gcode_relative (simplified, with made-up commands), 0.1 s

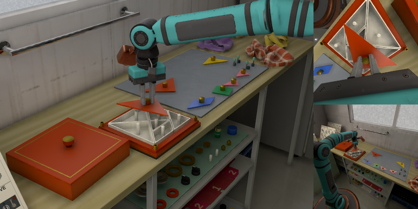R 681 140 908, 0 0 -100, 51 86 0, 20. Base. Camera -25 1103 1507, 51 -73 -46, -82 -57 1

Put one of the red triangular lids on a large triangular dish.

G91 G1 X-2.5 Y13.0 Z-3.2 A0.1 B0.0 C-2.1 S0.0
